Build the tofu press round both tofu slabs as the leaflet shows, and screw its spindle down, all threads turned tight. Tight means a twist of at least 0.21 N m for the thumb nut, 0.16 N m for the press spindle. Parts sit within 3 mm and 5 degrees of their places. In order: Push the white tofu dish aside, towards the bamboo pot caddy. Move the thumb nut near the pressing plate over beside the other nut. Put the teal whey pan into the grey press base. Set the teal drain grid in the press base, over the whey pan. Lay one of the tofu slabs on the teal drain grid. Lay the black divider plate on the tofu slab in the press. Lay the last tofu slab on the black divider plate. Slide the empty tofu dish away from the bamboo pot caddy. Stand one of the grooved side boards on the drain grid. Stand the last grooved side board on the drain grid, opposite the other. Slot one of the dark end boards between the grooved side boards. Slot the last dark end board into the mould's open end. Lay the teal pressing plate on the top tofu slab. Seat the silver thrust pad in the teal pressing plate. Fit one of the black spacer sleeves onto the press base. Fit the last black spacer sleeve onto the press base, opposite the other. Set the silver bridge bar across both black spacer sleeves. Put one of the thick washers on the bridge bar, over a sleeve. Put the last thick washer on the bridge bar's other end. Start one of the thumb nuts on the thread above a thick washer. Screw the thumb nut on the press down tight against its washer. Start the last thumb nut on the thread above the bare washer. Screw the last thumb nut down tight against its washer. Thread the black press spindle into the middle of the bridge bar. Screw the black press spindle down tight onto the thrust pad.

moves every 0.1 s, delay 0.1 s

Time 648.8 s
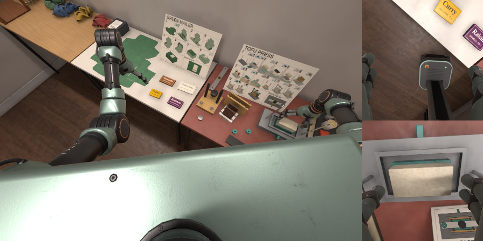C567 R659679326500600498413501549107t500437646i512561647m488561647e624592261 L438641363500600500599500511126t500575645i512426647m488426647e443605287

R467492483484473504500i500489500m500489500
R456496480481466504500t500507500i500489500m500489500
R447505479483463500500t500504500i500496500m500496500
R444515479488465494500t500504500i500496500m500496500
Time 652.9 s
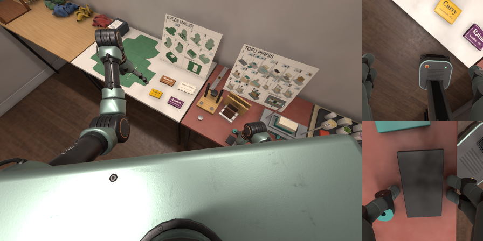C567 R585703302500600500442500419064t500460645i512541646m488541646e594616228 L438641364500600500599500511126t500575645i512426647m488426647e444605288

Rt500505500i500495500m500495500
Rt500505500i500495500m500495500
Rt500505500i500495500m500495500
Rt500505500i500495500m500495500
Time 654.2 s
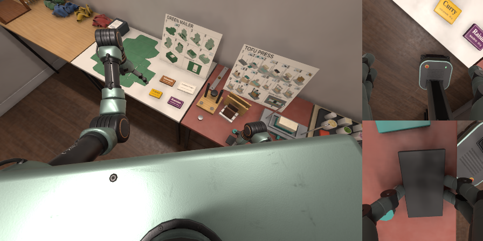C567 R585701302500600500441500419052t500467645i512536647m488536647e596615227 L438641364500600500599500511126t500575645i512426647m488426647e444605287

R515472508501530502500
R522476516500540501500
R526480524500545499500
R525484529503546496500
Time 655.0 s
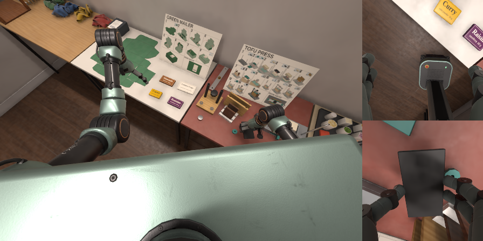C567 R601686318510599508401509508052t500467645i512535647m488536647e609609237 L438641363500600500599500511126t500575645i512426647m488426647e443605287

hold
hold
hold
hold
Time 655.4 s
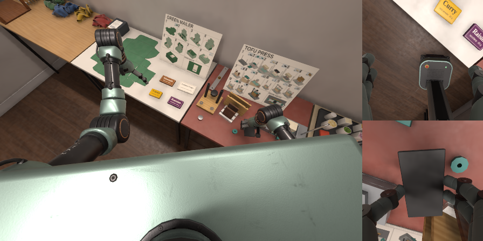C567 R602686320513598511402512513052t500467645i512535647m488536647e608609237 L438641364500600500599500511126t500575645i512426647m488426647e443605288

hold
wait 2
R499499499
hold
hold
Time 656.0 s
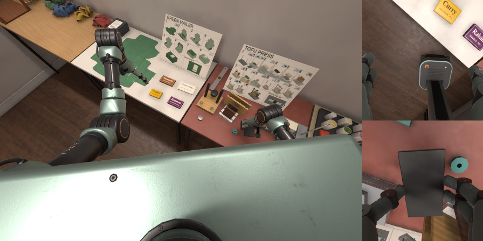C567 R602686320513598511402512513052t500467645i512535647m488536647e608609237 L438641364500600500599500511126t500575645i512426647m488426647e443605287

B499499500
B495493497
B486481493
B477469488
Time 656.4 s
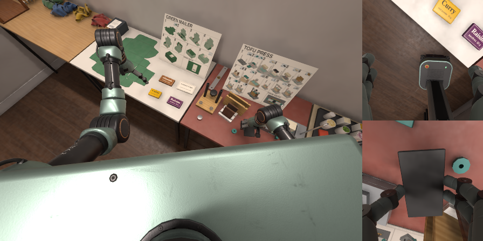C567 R603685319514598511402513513052t500467645i512535647m488536647e611609235 L439641363501600500599499511126t500575645i512426647m488426647e446605286

B471461485
B470459484
B473463487
B479472490
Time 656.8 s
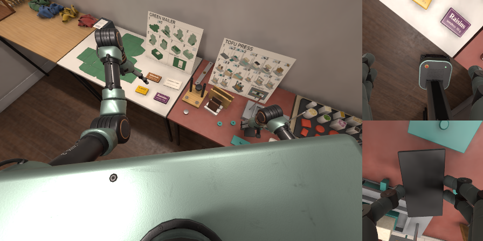C566 R601686320513599511401511513052t500467645i512535647m488536647e606609238 L437640364499600500599501511126t500575645i512426647m488426647e441606289

B489485494
hold
hold
hold
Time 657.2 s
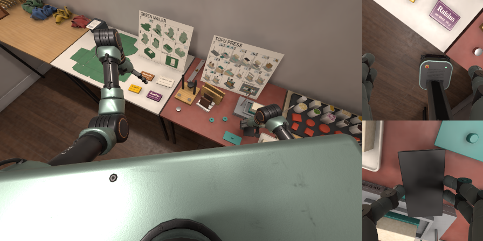C567 R601686320513598511402512513052t500467645i512535647m488536647e608610237 L437641364500600500599500511126t500575645i512426647m488426647e443605288

hold
hold
hold
hold
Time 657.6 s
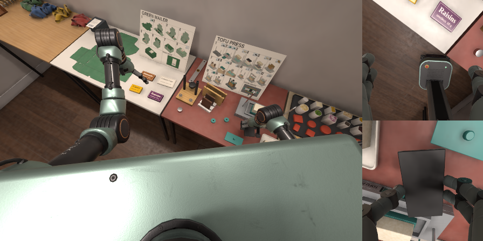C567 R602686320513598511402512513052t500467645i512535647m488536647e608609237 L438640363500600500599500511126t500575645i512426647m488426647e443606287

R497498500
hold
R498498500
R503495502499506502500
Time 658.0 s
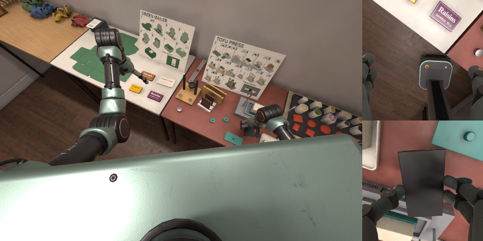C567 R602686320514598511402512513052t500467645i512535647m488536647e609609237 L438641364500600500599500511126t500575645i512426647m488426647e444605287

R507490506497516506500 L502498497
R513483514496528509500
R518478520495538510500
R522478526496546509500
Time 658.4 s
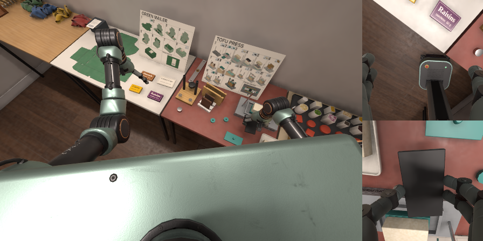C566 R607680326504600502413503550052t500467645i512535647m488536647e614605247 L438640364500600500599500511126t500575645i512426647m488426647e443605288

R523485528498549506500
R525491529500550502500
R527493531501551500500
R525497530501550499500 L499499498
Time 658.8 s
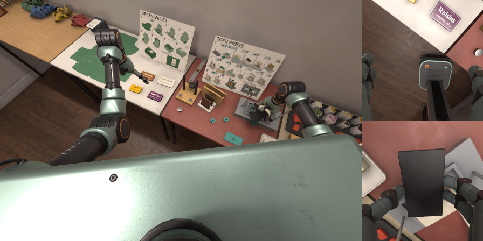C567 R618675339499600500471500596052t500467645i512535647m488536647e614603260 L438641363500600500599500511126t500575645i512426647m488426647e444606287

R523501530502551498500
R518504524502544498500
R510505514501533499500
R504504505500522500500
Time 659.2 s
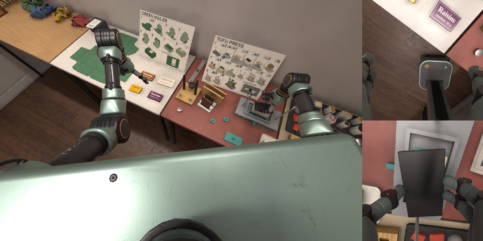C567 R626677349500600501535499594052t500467645i512535647m488536647e609604271 L438641363500600500599500511126t500575645i512426647m488426647e444605287

R501501500500512500500
R499499498500505500500
hold
hold
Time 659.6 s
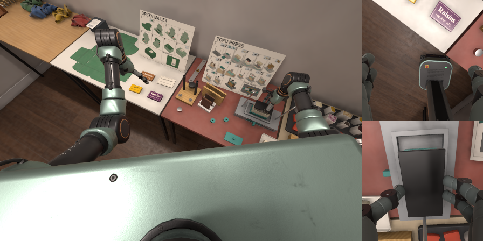C567 R626678350500600501545499589052t500467645i512535647m488536647e608604273 L438641363500600500599500511126t500575645i512426647m488426647e444606287

hold
R500503498499500498500
R500507496499500496500
R499508497
R499506498
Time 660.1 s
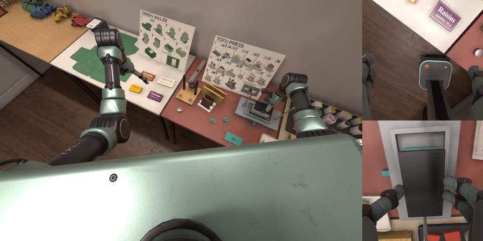C567 R627681349503600500545499589052t500467645i512535647m488536647e607605273 L438641363500600500599500511126t500575645i512426647m488426647e444605287

R499503498
hold
hold
Rt500508498i500493499m500493499
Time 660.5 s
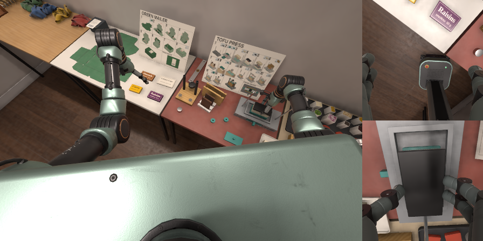C567 R627682349503600500545499589054t500465645i512536646m488536647e606606273 L438641363500600500599500511126t500575645i512426647m488426647e444605287

Rt500500499i500499500m500499500
Rt500499500i500501500m500502500
Rt500498500i500503500m500503500
Rt500497500i500504500m500504500
Rt500494500i500505500m500505500
Ri500503500m500502500
Ri500501500
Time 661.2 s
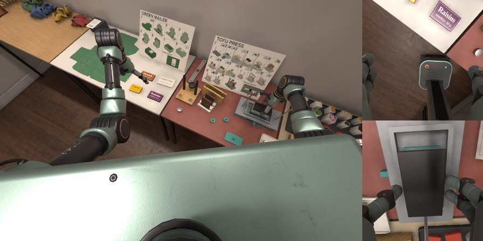C567 R627682349503600500545499589064t500460645i512541646m488541647e606606273 L438641363500600500599500511126t500575645i512426647m488426647e444605287

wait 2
R500498499
hold
R499495499
R499489499
R499485499
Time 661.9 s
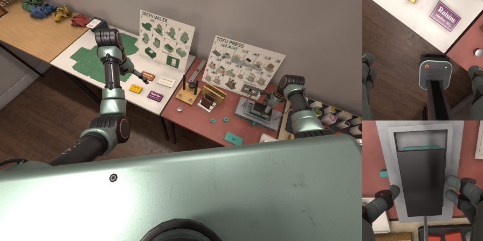C567 R627681349503600500545499589065t500459645i512541646m488541647e607605273 L438641363500600500599500511126t500575645i512426647m488426647e444605287

R499484498
R499488498
R499494498
hold
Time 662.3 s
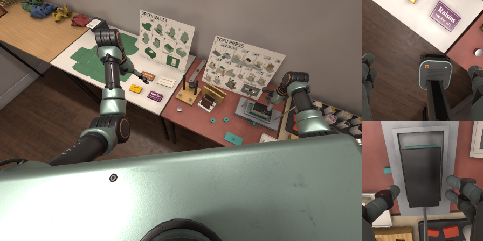C567 R627676349503600500545499589065t500459645i512541646m488541647e609604272 L438641363500600500599500511126t500575645i512426647m488426647e444606287

hold
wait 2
R499498499
R500497499
hold
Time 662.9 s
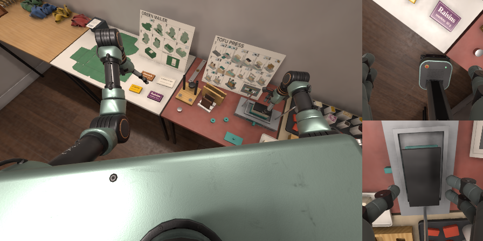C567 R627676349503600500545499589065t500459645i512541646m488541647e609604272 L438641363500600500599500511126t500575645i512426647m488426647e444605287

hold
hold
R511495495499501499500t500503500i500498500m500498500
R525490490498502498500t500506500i500495500m500495500
R536486483498502496500t500503500i500498500m500498500
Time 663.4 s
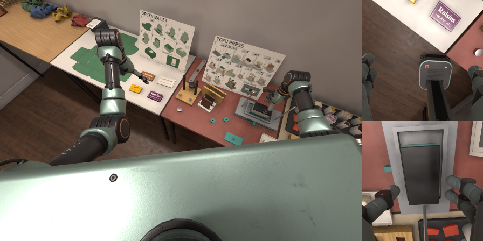C567 R631674348504600499546499589063t500460645i512540646m488540647e612602271 L438641363500600500599500511126t500575645i512426647m488426647e444605287

R543485477497502495500t500499500
R546485472495500494500i500501500m500501500
R544486469494497493500
R540489464493492492500i500501500m500501500
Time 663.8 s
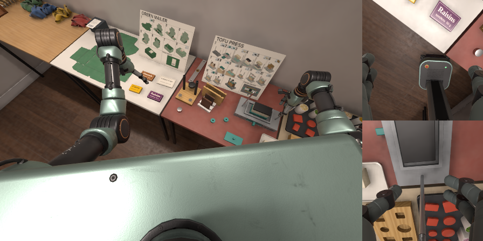C567 R650669338512599493547501588061t500461645i512538646m488538647e621594266 L438641363500600500599500511126t500575645i512426647m488426647e443606287

R534493461491487492500
R522503456489480493500
R507515455489474496500
R488525462491473502500
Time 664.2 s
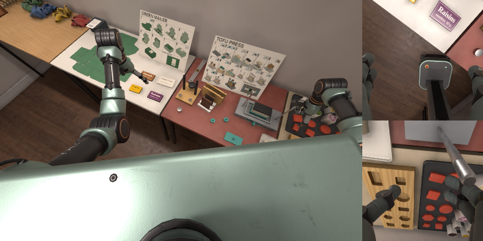C567 R662669321525595484524510596062t500460645i512539646m488539647e628587255 L438641363500600500599500511126t500575645i512426647m488426647e443605287

R472531470494474507500
R461532477498477510500
R457530480500479512500
R455524479501477513500
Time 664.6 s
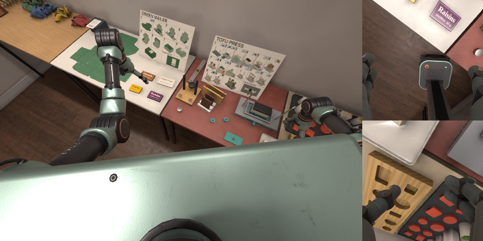C567 R650682309521597486486517597062t500460645i512539646m488539647e627590245 L438641363500600500599500511126t500575645i512426647m488426647e443605287

R454518477502472513500
R458509470502465513500
R464503465501461513500
R475501470502466510500
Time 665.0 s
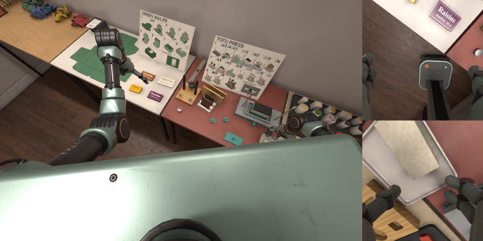C567 R631689298507600495440508580062t500460645i512539646m488539647e631582236 L438641363500600500599500511126t500575645i512426647m488426647e443605287

R488502480503476506500
R495502490503485503500
R498501496502493501500
R500499499501497500500
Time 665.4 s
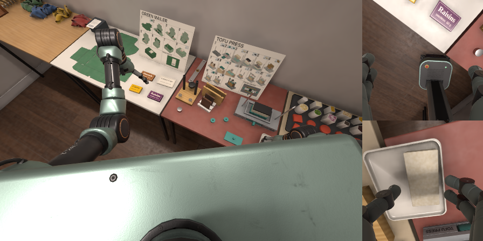C567 R626691291500600500418500557062t500460645i512539646m488539647e633576235 L438641364500600500599500511126t500575645i512426647m488426647e443605288

hold
hold
hold
R500500499
R500503499
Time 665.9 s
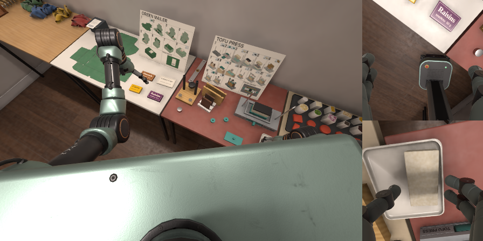C567 R626691291500600500417500555062t500460645i512539646m488539647e633576235 L438641364500600500599500511126t500575645i512426647m488426647e443605288

R499504499
R498504498
R499504499
R499505499
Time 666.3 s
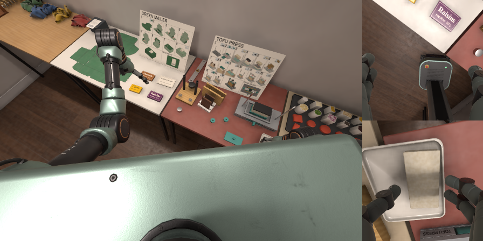C567 R626693291500600500417500555062t500460645i512539646m488539647e631580233 L438641364500600500599500511126t500575645i512426647m488426647e443605288

R499505499
R499505499
R499504498
R499504498
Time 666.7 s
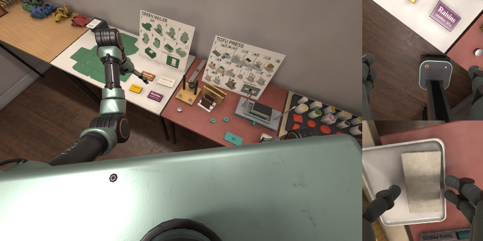C567 R626696291500600500417500555062t500460645i512539646m488539647e629584231 L438641364500600500599500511126t500575645i512426647m488426647e443605288

R499504499
R499505500
R499504499
R499501499500501500500
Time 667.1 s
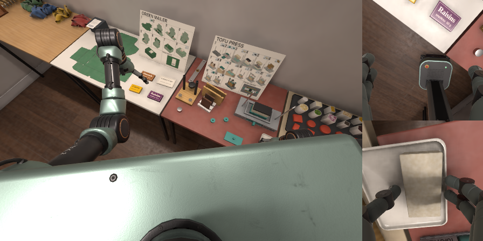C567 R626698291500600500417500555062t500460645i512539646m488539647e627588231 L438641364500600500599500511126t500575645i512426647m488426647e443605288

hold
hold
Rt500506500i500494500m500494500
R499499499t500512500i500488500m500488500
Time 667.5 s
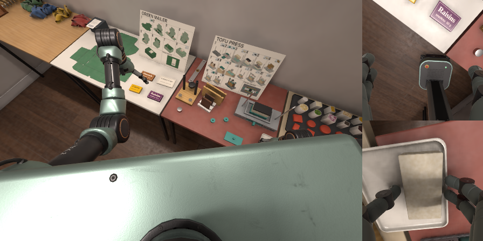C567 R626699291500600500417500556060t500461645i512538646m488538647e626588231 L438641364500600500599500511126t500575645i512426647m488426647e443605288

Rt500512500i500488500m500488500
Rt500503500i500498500m500497500
Rt500504499i500497499m500497499
Rt500508498i500495499m500495498
hold
Rt500509498i500493499m500492499
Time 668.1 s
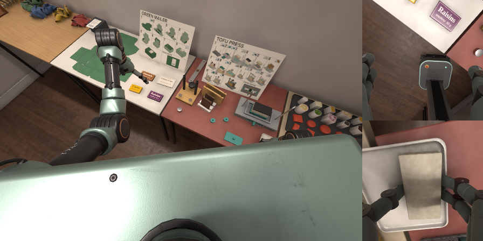C567 R626699291500600500417500556045t500469645i512531646m488531646e626588231 L438641364500600500599500511126t500575645i512426647m488426647e443605288

R499499499t500509498i500493499m500492499
Ri500493499
Ri500493499
hold
hold
Rt500509499i500494499m500493499
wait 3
Rt500508498i500493499
hold
R499496499
R500489499
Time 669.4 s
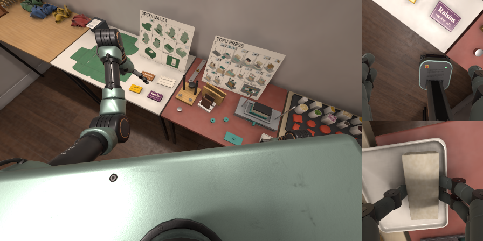C567 R626698291500600500417500556039t500472645i512528647m488528647e627588231 L438641364500600500599500511126t500575645i512426647m488426647e443605288

R499482501500504499500
R497475510498517498500
R494472522497529497500
R492470537499534498500
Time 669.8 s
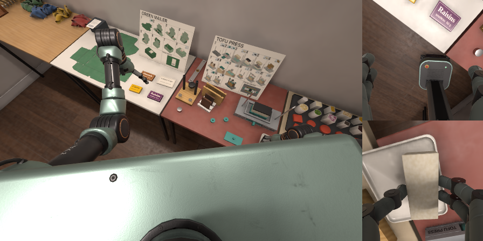C566 R625689296502600497433504574039t500472645i512528647m488528647e631581236 L438641364500600500599500511126t500575645i512426647m488426647e443605288

R491469548501535499500
R493468551502534499500
R495469551502532499500
R499471554503532499500
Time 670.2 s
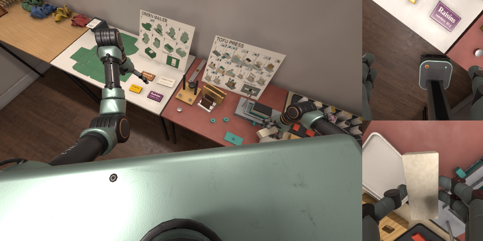C567 R622676318503600498478503597039t500472645i512528647m488528647e628588245 L438641363500600500599500511126t500575645i512426647m488426647e443605287

R502478554504532499500
R506487556505532499500
R508494554504531499500
R507501542502527501500
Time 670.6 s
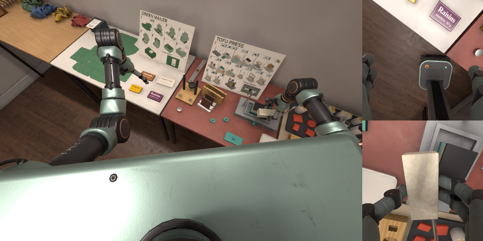C567 R625670342503600502526498597039t500472645i512528647m488528647e617600262 L438641363500600500599500511126t500575645i512426647m488426647e443605287

R505504526500520502500
R503503511499512502500
R501500501499506501500
hold
